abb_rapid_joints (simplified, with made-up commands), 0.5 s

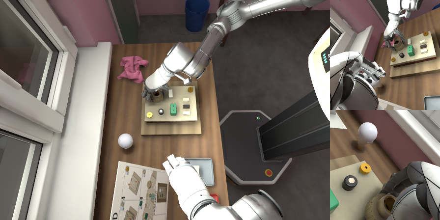R joints 33 31 -50 105 22 -70 39, 634 -94 88, 1 -2 -100, 91 41 0, 44, tips 14 21 134, 26 81 136, 6 80 135, -11 46 60. L joints 27 65 -17 129 83 -74 -5, 532 268 286, 0 0 -100, -50 87 0, 104, tips 9 10 133, 25 -112 135, 6 -113 135, -11 -113 131. Torso joints 800. Base. Camera 578 290 871, 2 -37 -93, -100 0 -3
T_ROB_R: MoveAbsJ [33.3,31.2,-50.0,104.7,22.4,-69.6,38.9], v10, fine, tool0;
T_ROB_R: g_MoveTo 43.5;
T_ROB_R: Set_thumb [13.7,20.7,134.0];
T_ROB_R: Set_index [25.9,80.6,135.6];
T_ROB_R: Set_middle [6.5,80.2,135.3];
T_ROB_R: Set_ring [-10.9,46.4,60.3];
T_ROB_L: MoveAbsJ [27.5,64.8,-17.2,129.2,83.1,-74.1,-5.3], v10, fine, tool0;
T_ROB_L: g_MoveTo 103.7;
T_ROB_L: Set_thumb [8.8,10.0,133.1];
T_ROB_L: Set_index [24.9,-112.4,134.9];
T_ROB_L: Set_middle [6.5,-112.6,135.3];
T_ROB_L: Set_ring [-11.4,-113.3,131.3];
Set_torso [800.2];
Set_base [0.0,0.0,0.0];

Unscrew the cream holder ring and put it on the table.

T_ROB_R: MoveAbsJ [51.0,40.0,-58.5,90.2,86.4,-57.8,-40.0], v150, fine, tool0;
T_ROB_R: g_MoveTo 28.8;
T_ROB_R: Set_thumb [13.6,38.5,130.0];
T_ROB_R: Set_index [24.8,70.3,134.2];
T_ROB_R: Set_middle [6.6,71.5,132.8];
T_ROB_R: Set_ring [-10.8,46.7,60.4];
T_ROB_L: MoveAbsJ [27.6,64.8,-17.2,129.2,83.1,-74.2,-5.2], v10, fine, tool0;
Set_base [0.0,-0.2,0.0];
